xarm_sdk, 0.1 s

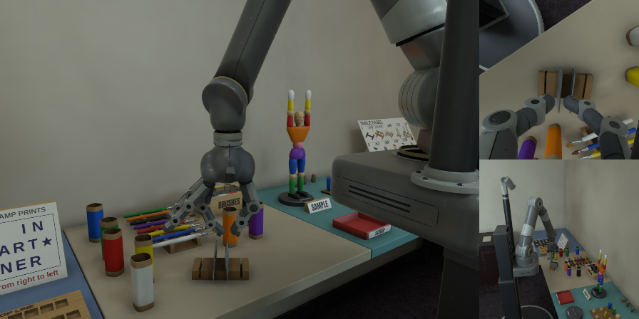R 311 298 117, 1 0 -100, 44 90 1, 12, tips 0 -18 176, 30 123 159, 0 16 178, -30 125 157. Base. Camera -312 592 403, 87 -45 -20, -46 -89 0
arm.set_servo_cartesian([311.2, 298.1, 117.5, 179.7, 0.3, 154.0])
arm.set_gripper_position(65)
arm.move_thumb(0.0, -18.4, 175.9)
arm.move_index(30.3, 123.0, 158.6)
arm.move_middle(0.0, 16.4, 178.1)
arm.move_ring(-30.3, 124.7, 156.8)
base.move(0.0, 0.0, 0.0)

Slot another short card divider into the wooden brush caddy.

arm.set_servo_cartesian([300.8, 301.8, 101.1, 180.0, -0.1, 152.9])
arm.set_gripper_position(69)
arm.move_thumb(0.0, -18.2, 175.9)
arm.move_index(30.3, 125.2, 156.7)
arm.move_middle(0.0, 16.0, 178.1)
arm.move_ring(-30.3, 124.7, 157.1)
